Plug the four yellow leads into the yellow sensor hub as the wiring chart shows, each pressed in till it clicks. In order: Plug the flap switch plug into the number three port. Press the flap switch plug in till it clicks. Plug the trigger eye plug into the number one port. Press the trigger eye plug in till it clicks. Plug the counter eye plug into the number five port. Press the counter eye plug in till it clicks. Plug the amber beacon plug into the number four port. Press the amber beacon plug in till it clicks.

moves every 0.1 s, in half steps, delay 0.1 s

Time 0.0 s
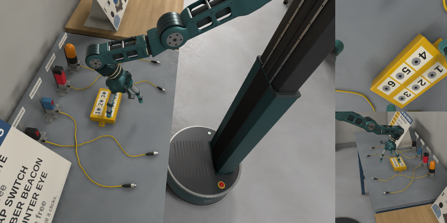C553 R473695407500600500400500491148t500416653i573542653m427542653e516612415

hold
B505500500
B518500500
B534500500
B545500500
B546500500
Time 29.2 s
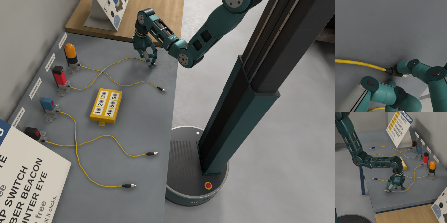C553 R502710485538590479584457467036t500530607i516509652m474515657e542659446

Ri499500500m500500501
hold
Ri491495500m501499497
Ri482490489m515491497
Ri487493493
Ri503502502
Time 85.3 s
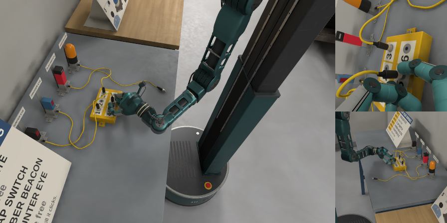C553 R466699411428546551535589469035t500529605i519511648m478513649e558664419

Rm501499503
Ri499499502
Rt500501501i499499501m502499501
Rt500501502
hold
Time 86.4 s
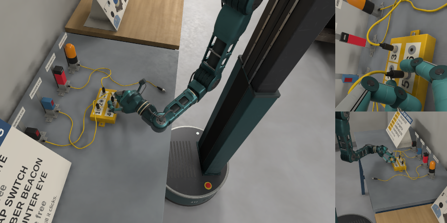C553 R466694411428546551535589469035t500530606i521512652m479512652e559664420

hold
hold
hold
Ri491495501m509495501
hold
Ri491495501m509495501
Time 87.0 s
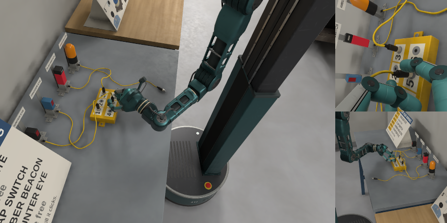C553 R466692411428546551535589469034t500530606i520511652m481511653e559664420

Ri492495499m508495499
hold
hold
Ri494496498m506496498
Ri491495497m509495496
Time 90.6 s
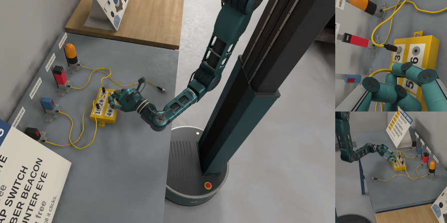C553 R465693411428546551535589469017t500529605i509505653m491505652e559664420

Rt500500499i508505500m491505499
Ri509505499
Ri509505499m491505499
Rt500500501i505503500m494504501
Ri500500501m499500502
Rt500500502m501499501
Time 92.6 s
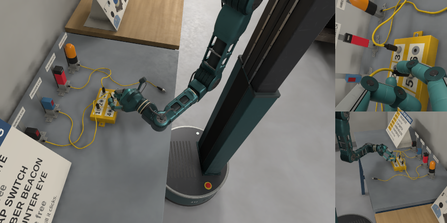C553 R466692410428546551535589469027t500529606i516509653m484509652e559664420

R534486494490504484500
R536492508484504474500
R536502526478504462500
R536510542472504454500
R538514550470504450500
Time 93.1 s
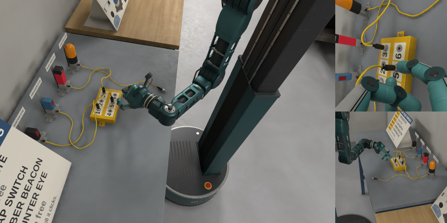C553 R477691412443568545553573457027t500529606i516509653m484509652e566665427

R539516552470504450500
R543514554468502452500
R549514556468502452500
R555512557468500452500
R557512557466498452500
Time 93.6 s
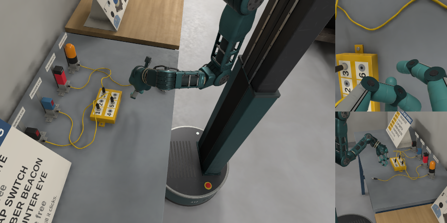C553 R490696426481596522575528440027t500529606i516509653m484509652e572664428

R561510557464496454500
R563506559464494456500
R563504557464494460500
R561504555466494464500
R548502542474494474500
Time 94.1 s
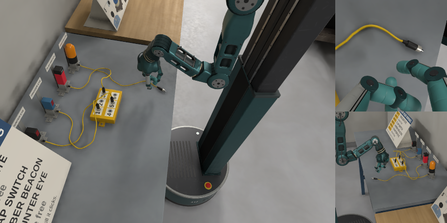C553 R507698440520597489579477443027t500529606i516509653m484509652e568665424

R532500526482494484500
R516500512492498492500
R506500504498500496500
hold
hold
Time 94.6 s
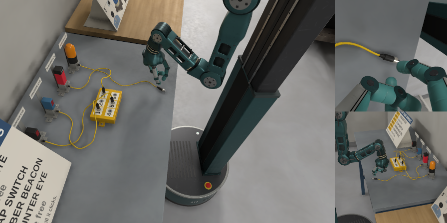C553 R514698445531593479577463449027t500529606i516509653m484509652e565665424

R500512498
R500524496
R502538496
R504546496
R502542496
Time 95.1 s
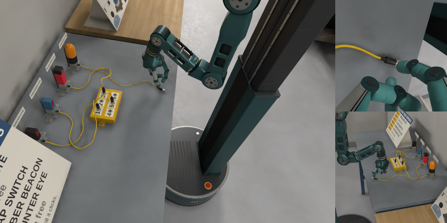C553 R514702444531593479577462449027t500529606i516509653m484509652e567665424

R500532498
R500522500
R500512500
R500506500i499500500
hold
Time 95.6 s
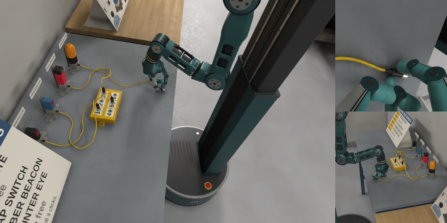C553 R514710444531593479577463449027t500529606i516509652m484509652e569664423

Ri498499500
Rm501499501
Ri491495500m509495500
Ri483490491m517490490
Ri484491491m516490490
Ri490494494m511493492
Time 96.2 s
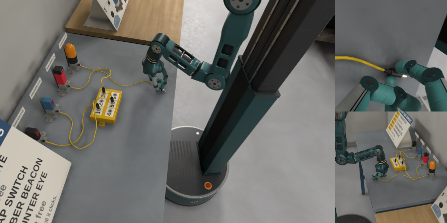C553 R514709443531593479577463449022t500529606i512507653m488507653e569664423

Ri492494495m509494494
Ri493494496m508494495
Ri493494497m508494495
Rt500500498i494494497m508494495
Ri494494497m507494496
Ri495494498m507494496
Ri495494498m506494496
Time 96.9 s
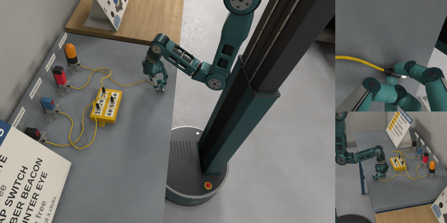C553 R514710443531593479577462449021t500529604i512507651m489507651e569664423

Rt500500501i496494498m506494496
Ri497493498m506494496
R498504502t500500502i497493498m505494497
R498498502i498493499m505494497
R500492502i498493498m505494497
R500492500i496492497m506494496
Rt500500499i495492497m505495497
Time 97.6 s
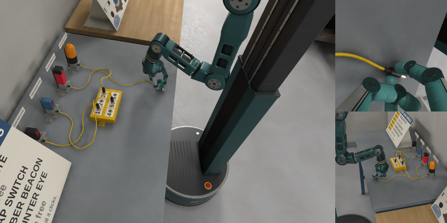C553 R514709444531593479577463449021t500529607i513507652m489506651e569664423

Rt500500498i495491497m505495497
Ri495491497m505495497
Ri491495497m511494496
Ri482490488m518490488
Rt500500501
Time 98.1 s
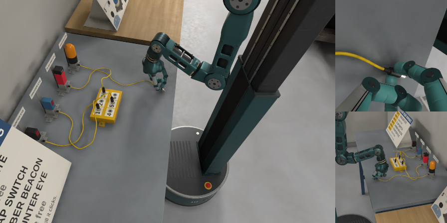C553 R514709444531593479577463449020t500529604i512507653m490506652e569664423

Rt500500502
hold
Ri484491490
hold
hold
hold
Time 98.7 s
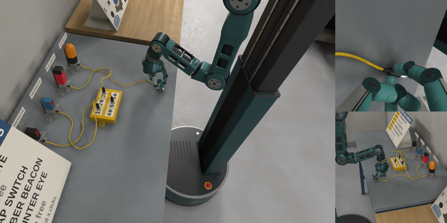C553 R514709444531593479577463449020t500529606i511506652m489506651e569664423

hold
R498492500502500500500
R494482496504500502500
R482472484514502510500
R466466470526504518500
R448468451536506526500
R435474439542506534500
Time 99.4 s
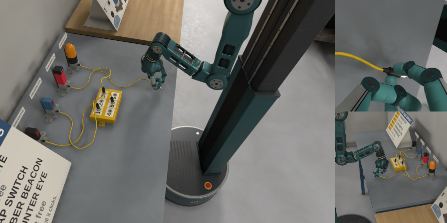C553 R508702440522597492579478443020t500529606i511506652m489506651e571664424

R429480431544504542500
R427486429542502546500
R429486427540500548500
R435484425538498550500
R439480425538498550500
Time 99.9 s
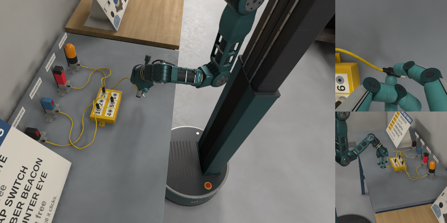C553 R489697422483594530575532442020t500529606i511506652m489506651e566665427

R443478429535498552500
R447476433535496552500
R449478437535496552500
R451484446534494550500
R452492456532492546500
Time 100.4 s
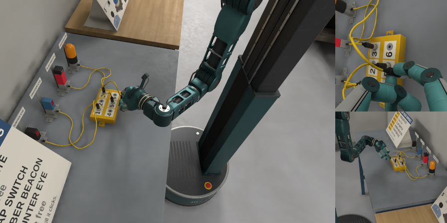C553 R473691405444561556549579463020t500529606i511506652m489506651e556664415

R462504470526492536500
R472514482518494524500
R486518492508496512500
R496514500
R500508502
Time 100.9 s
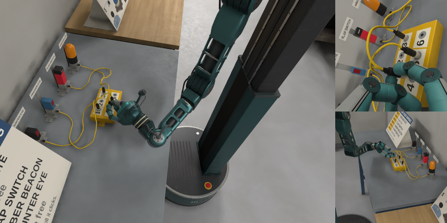C553 R465692399429535561530593480020t500529606i511506652m489506651e550662407

hold
hold
hold
hold
R500504500
R500508500
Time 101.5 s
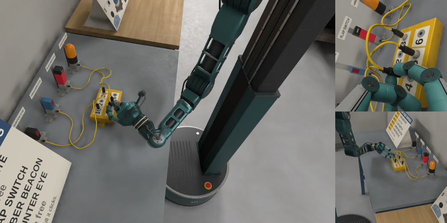C553 R465693399429536561530593480019t500529607i511506652m489506651e549661407

R498508500
R498508500
R498510500
R500510500
R500510502
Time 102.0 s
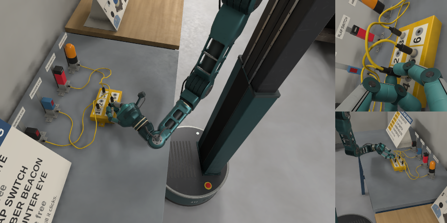C553 R465695399429536561530593480020t500529606i511506652m489506651e548661406

R500510500
R502512502
R502512502
R500514502
R500514502
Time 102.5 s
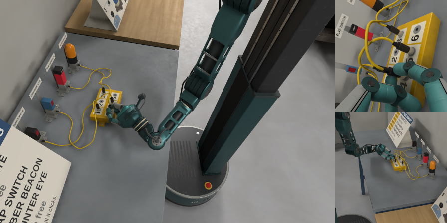C553 R465697399429535561529594480019t500529607i511506652m490506651e547660405

hold
hold
Rt500500498
hold
Rt500500499i501501498m499501498
Rt500500501i509505499m491505499
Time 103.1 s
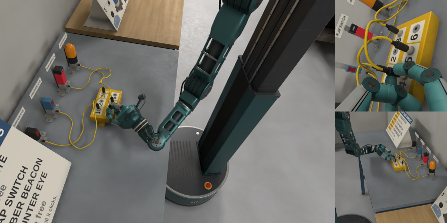C553 R465697399429535561529594480020t500529605i511506651m489506651e547660404

Ri509505499m491505499
Ri509505499m491505499
Rt500500501i506504501m493504501
Ri502501502m497502503
Rt500500499m500500503
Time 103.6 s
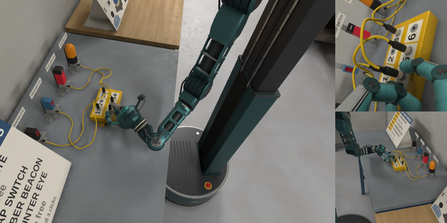C553 R465698399429536561530593480037t500529607i522512651m478513650e547660405

Rt500500498
hold
hold
R500488502t500500501
R500476502
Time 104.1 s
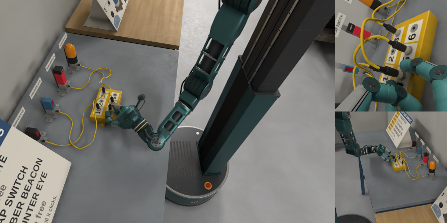C553 R465698399429536561530593480035t500529605i521512652m480512652e548661405

R498470502t500500502
R498472504
hold
R500494500
hold
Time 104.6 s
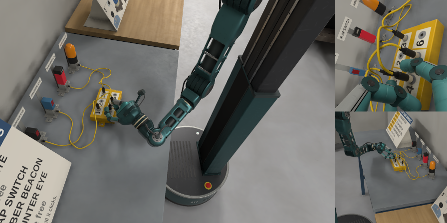C553 R465692400429536561530593480035t500530607i521512652m480512652e550662408

hold
Ri491495501m509495501
hold
Ri491495501m509495501
Ri492495499m508495499
hold
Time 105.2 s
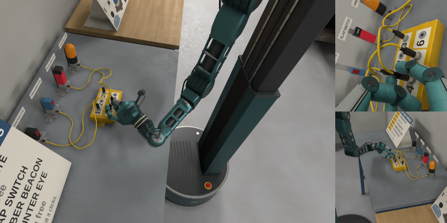C553 R465692400429536561530593480022t500529607i512507653m488507654e550662408

Ri495497499
Ri493496498m506497498
Ri490494497m508495497
Rt500500499i488493495m511494495
Rt500500498i487492493m513493493
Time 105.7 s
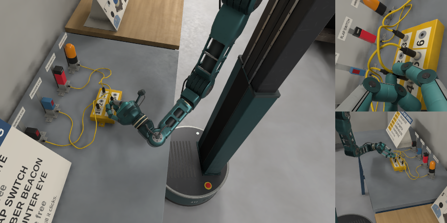C553 R465692400429536561530593480018t500529607i509505654m490506654e550662408

Ri486492491m514492491
Ri488493491m515492490
hold
R498504500
R496508498
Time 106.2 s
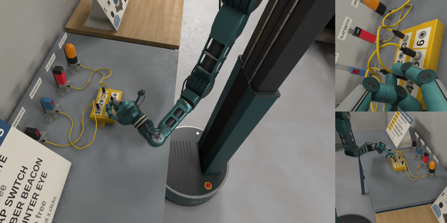C553 R464692400429536561530593480017t500529605i509505653m492505653e549662407

R496512498
R498516500500500500500t500500502i497498499m502499499
R498522502i495497499m503498499
R498526502t500500499i493496498m504498498
R500526502i491495496m506497497
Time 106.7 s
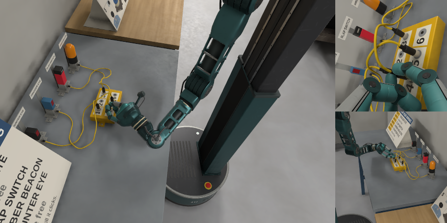C553 R464694399429534561528594480017t500529606i509505654m491505653e548661405

R500524502i490494494m507496496
Ri489493493m509495495
R496522504
R496514504
R496506504
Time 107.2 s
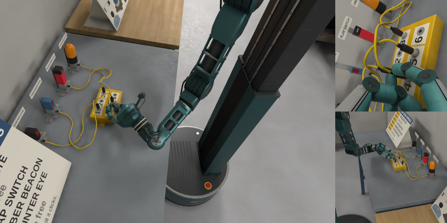C553 R464694399428534561527594480017t500529604i509505653m491505653e547660405

R496498504
R496492504
R498492502
Ri497498499m504498499
Ri495497498m506497498
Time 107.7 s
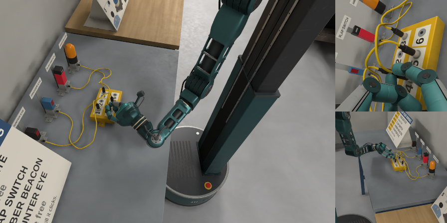C553 R464694399429536561530593480018t500529604i509505654m490506654e549661407

Ri493496497m508496497
Ri491495494m510494494
Rt500500501i489494493m512493492
Ri499499497m502499497
Rt500500502i502501498m498501498
Ri505503499m495503499
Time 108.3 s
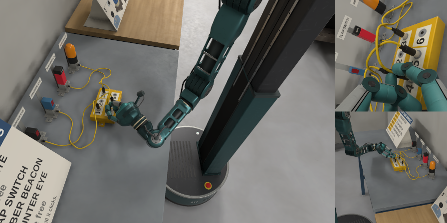C553 R464693399429536561530593480018t500529605i510506653m491505653e549661407

Ri506504501m493504501
Ri505503502m494503502
Rt500500498i502501501m498501501
hold
hold
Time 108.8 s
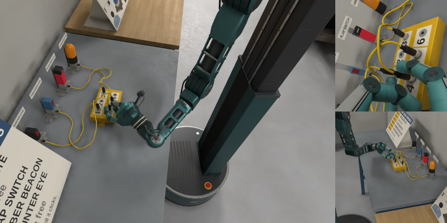C553 R464693399429535561530593480027t500529604i516509653m485509653e549661407

Rm500500499
Rt500500501i500500499
hold
Rt500500502
hold
R502498498
R508496494
R516490486
R526480478
R534468470
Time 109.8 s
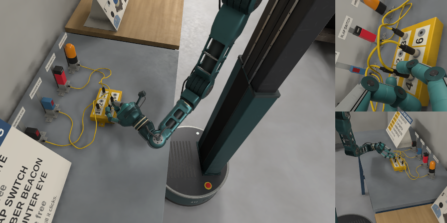C553 R466692397429535561530593480027t500530607i516509652m485509652e550662407

R540456466
R544444462
R548434460
R548430458
R544432460
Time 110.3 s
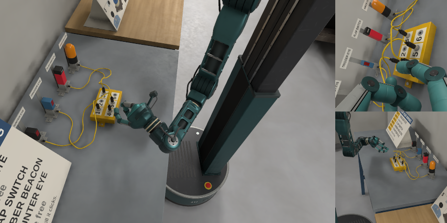C553 R478678388429536561530593480027t500530607i516509652m485509652e555662406

R536444468
R524462478
R514478488
hold
hold
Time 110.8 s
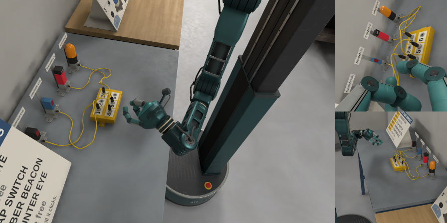C553 R485667381429536561530593480027t500529607i516509652m485509652e556662404

hold
hold
hold
hold
hold
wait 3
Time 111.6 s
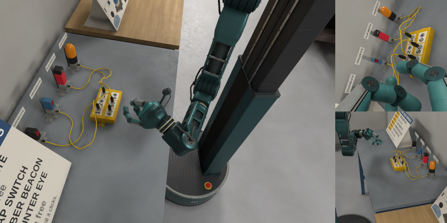C553 R485667381429535561530593480027t500530607i516509652m485509652e556662404

hold
hold
hold
hold
hold
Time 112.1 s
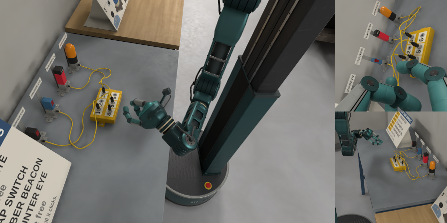C553 R485667381429535561530593480027t500529607i516509652m485509652e556662404

done
